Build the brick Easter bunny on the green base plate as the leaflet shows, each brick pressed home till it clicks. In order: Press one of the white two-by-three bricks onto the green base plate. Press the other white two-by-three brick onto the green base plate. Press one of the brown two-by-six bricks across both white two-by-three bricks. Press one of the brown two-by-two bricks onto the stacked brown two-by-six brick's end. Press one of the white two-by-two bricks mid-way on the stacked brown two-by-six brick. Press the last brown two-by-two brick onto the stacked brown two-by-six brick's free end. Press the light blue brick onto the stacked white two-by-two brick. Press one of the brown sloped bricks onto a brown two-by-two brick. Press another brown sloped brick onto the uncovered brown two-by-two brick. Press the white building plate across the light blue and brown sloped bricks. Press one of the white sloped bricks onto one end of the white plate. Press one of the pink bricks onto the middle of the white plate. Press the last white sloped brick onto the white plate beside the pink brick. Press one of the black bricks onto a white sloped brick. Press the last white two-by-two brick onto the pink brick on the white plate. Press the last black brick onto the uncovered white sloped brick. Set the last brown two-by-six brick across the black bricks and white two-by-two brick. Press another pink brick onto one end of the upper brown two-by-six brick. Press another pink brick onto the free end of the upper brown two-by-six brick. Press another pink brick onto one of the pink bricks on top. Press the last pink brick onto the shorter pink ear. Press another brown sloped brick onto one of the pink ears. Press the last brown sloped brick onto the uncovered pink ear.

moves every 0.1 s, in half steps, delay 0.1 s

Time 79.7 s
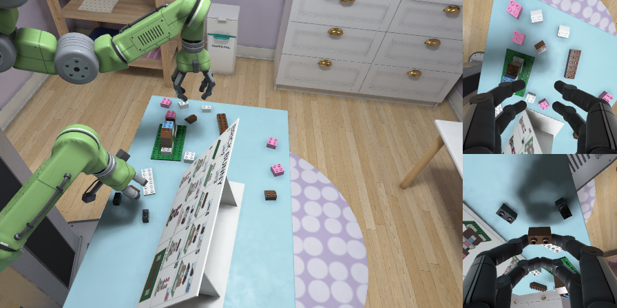C549 R447678372521592533415500553025t518480645i518521645m482505640r482495640e398645290 L480653440499600500596501529042t518528646i518471646m482471647r482528646e417617418

R523466606500472500500 L463566584501474499500
R523466606500472500500 L454570576501474499500
R526466606500472500500 L452568569503476500500
R526466606501472501500 L454564564503480500500
R526466606501474501500 L465554552501486501500
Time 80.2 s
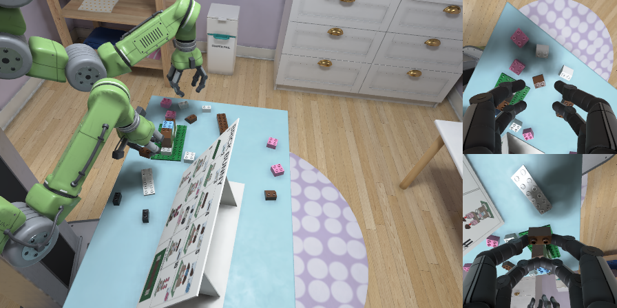C549 R453668403511592537404501528025t518480645i518521645m482505641r482495640e418647324 L470669464500600500585500553042t518528646i518471646m482471647r482528646e413630423

R526468606500474500500 L475540537500492500500
R526470606500476500500 L488522519500496500500
R525476605501478501500
R523502592503482500500
R519534573503488500500e499492526 L504504498501500501500e476478482
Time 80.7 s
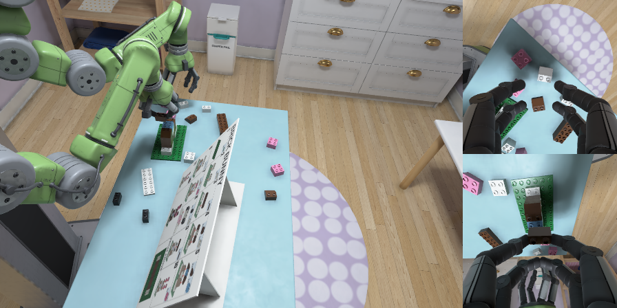C549 R459660431502592538400500506025t518480645i518521645m482505641r482495640e431639349 L465675470500600499582500558042t518528646i518471646m482471647r482528646e412632423

R511550542503494500500
R505550515
R503536500
hold
R504506498500500500500
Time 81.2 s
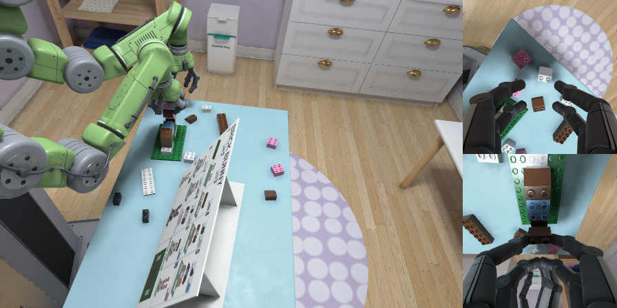C549 R460669439501592539400500502025t518480645i518521645m482505641r482495640e431639350 L465675470500600500582500558042t518528646i518471646m482471647r482528646e411629423

hold
hold
hold
hold
R503520500499500499500
R503534500497500500500
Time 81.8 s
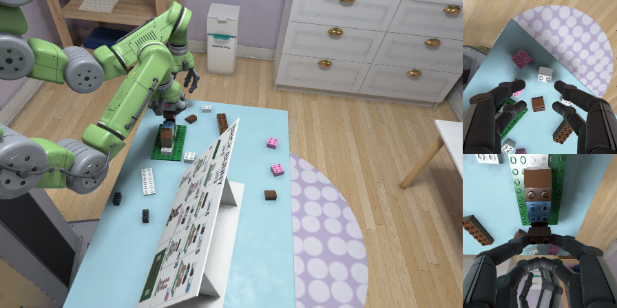C549 R460669439501592539400500502025t518480645i518521645m482505641r482495640e431639350 L465675470500600500582500558042t518528646i518471646m482471647r482528646e411629423

R503532497
R504520496
R503514497
R503512500
R500508500
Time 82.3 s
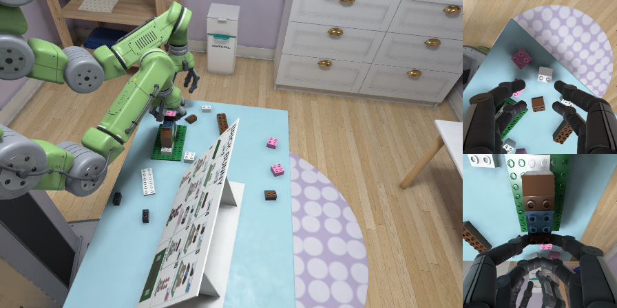C549 R460675438501593538400500502025t518480645i518521645m482505641r482495640e431639349 L465675470500600500582500558042t518528646i518471646m482471647r482528646e411629423

R500504497
R503504497
R506504500
R506504502
R502506504
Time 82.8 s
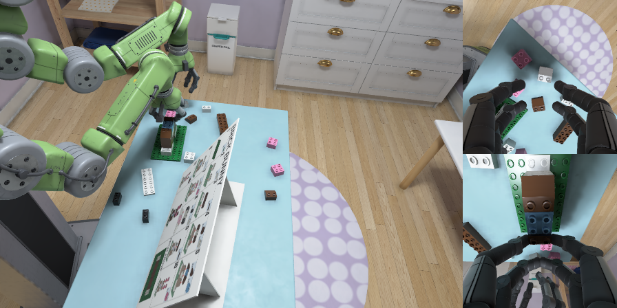C549 R460675438501593538400500502025t518480645i518521645m482505641r482495640e431640349 L465675470500600500582500558042t518528646i518471646m482471647r482528646e411629423

R501516501
R501524499
R501524499
R501520499
hold
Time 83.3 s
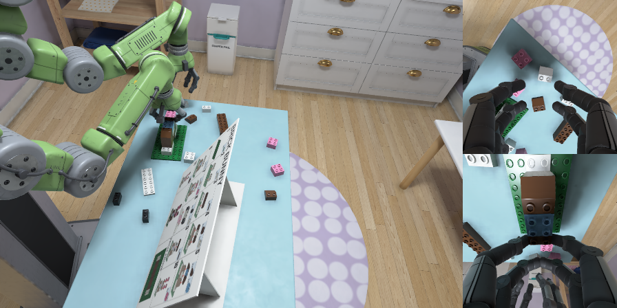C549 R460676438501592538400500502025t518480645i518521645m482505641r482495640e431640349 L465675470500600500582500558042t518528646i518471646m482471647r482528646e411629423

hold
R501514499497500500500t500518493i500473489m500484491r500516491
R503508500t500499500i500499500m500499500r500501500
R503506500497500500500i500501500m500501500r500499500
R503504500t500499500i500501500m500501500r500499500
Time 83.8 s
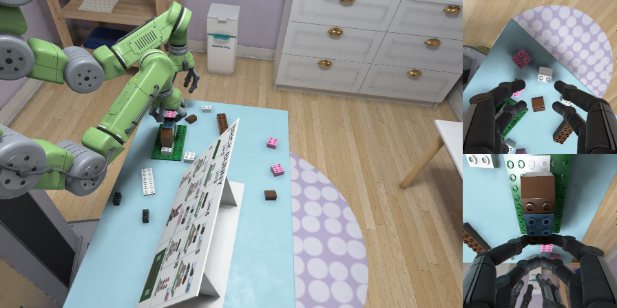C549 R460676438501593536400500502028t518479645i518522646m482506641r482494641e431639349 L465675470500600500582500558042t518528646i518471646m482471647r482528646e411629423

Rt500499500i500501500m500501500r500499500
R503498500t500498500i500501500m500502500r500498500
R503484500t500492500i500507500m500514502r500486502
R503466500t501491501i500507501m500517504r500483504
R503448500t501494501i500505501m500517504r500484504
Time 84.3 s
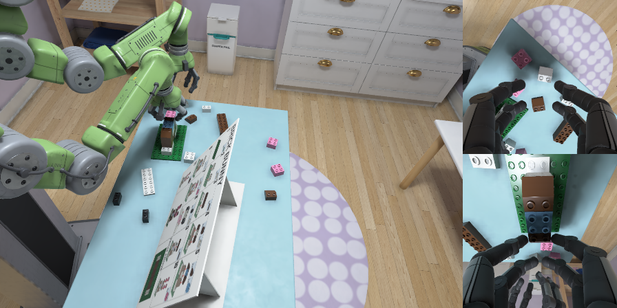C549 R460674438501593536400501502038t518473646i518526646m482513643r482486642e431639350 L465675470500600500582500558042t518528646i518471646m482471647r482528646e411629423

R503436500501500501500t500500501i500501501m500511503r500489503
R503438500t500502500m500506501
R501450501501500501500i500499500r500496501
R501474501m500502501
R503494500
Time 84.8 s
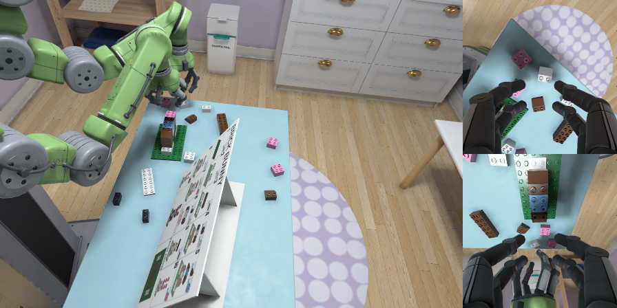C549 R460659438501593537400500502042t518471646i518529647m482528646r482472646e433636353 L465675470500600500582500558042t518528646i518471646m482471647r482528646e411629423

R503502500m500501500
hold
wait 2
R501506501
hold
hold
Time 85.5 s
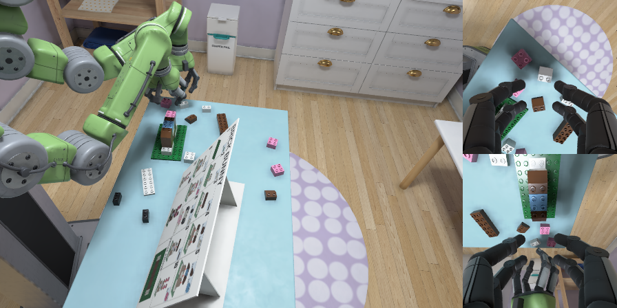C549 R460658438501593537400500502042t518471646i518529647m482529646r482471646e433635353 L465675470500600500582500558042t518528646i518471646m482471647r482528646e411629423

hold
B499502500
B497509499
B493520497
B489530495
R499506510 B485539494
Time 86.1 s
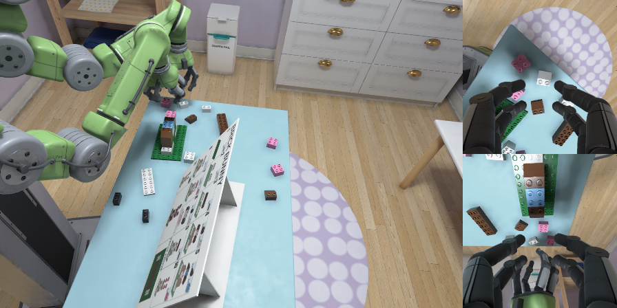C549 R458658442500593538400500502042t518471646i518529647m482529646r482471646e431635357 L463675474499600501582500557042t518528646i518471646m482471647r482528646e410629426

B482547494
B480553493
B479556492
B479558492
B479558492
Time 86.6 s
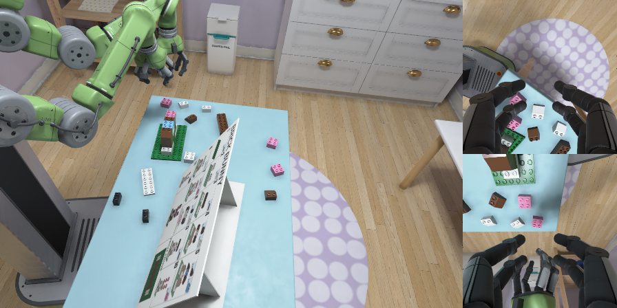C549 R446659466502593537400500505042t518471646i518529647m482529646r482471646e418635379 L452675497500600500584500555042t518528646i518471646m482471647r482528646e398629449

B480556492
B481551493
B483546494
B485538495
B489530495
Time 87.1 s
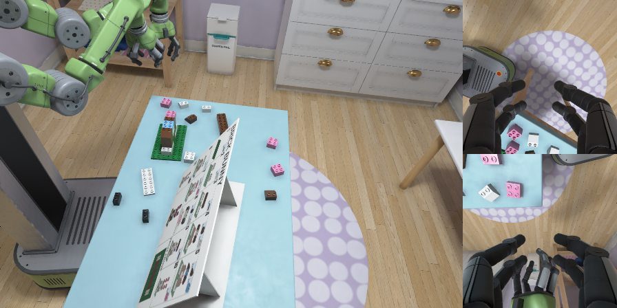C549 R435659490503593537400500508042t518471646i518529647m482529646r482471646e404635404 L441675521500600500585500553042t518528646i518471646m482471647r482528646e386629475

B493520497
B497509499
hold
hold
hold
